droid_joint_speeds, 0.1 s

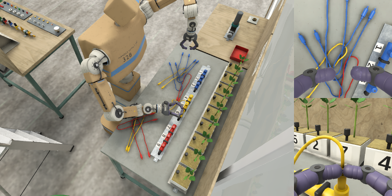R joints 41 24 -99 78 50 -11 143, 528 -72 929, 87 50 -2, 50 -87 0, 0, tips 0 -9 130, 0 8 131. L joints 127 47 -122 119 -74 15 -2, 358 328 1042, 7 1 -100, 94 34 6, 18, tips 0 18 130, 0 -17 130. Torso joints 555. Base. Camera 635 -729 2083, -27 45 -85, 86 51 0

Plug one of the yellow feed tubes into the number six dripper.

[-0.02, 0.22, -0.03, 0.40, 0.03, -0.15, -0.16, 0.85, 0.000, -0.020, 0.005, 0.000, 0.018, 0.003, 0.00, 0.00, 0.00, -0.01, 0.00, 0.00, 0.00, 0.86, 0.000, 0.000, 0.000, 0.000, 0.000, 0.000, 0.000, 0.000, 0.000, 0.00]
